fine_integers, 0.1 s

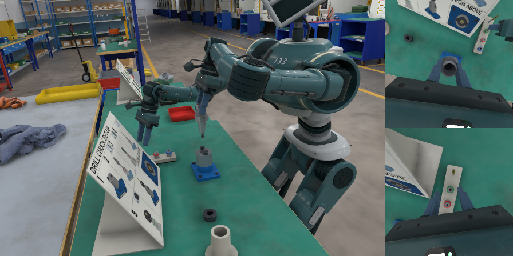R 603 -144 906, 33 13 -94, 41 -91 2, 42. L 395 30 1068, 32 4 -95, 8 -100 -1, 32. Base. Camera 598 975 1406, -16 -91 -39, -98 21 -7
60341,-14394,90554,-29676,-6342,-5453,4175,39485,2977,106791,-30740,-1268,-5085,3154,0,0,0

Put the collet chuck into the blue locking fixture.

60335,-14376,90576,-29670,-6342,-5454,4176,39035,331,102392,-30823,-1435,-5057,0,-11,5,0
